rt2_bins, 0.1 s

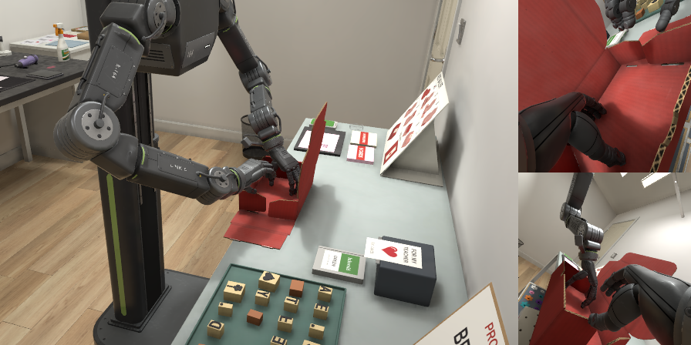R 332 -116 890, 25 62 -74, 29 69 67, 39, tips 13 14 105, 18 66 106, 4 66 105, -10 66 102, -23 68 92. L 367 20 814, 0 0 -100, -90 44 0, 65, tips 12 0 105, 17 -78 105, 3 -78 105, -10 -81 102, -23 -81 89. Base. Camera 589 -1135 1430, -22 87 -44, 96 27 5

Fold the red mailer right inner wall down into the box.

0 124 117 130 128 127 114 129 128 128 128 128 128 128 128 128 128 128 128 128 128 128 128 128 128 128 128 128 128 36 128 128 128 128 128 128 128 128 128 128 128 128 128 128 128 128 128 128
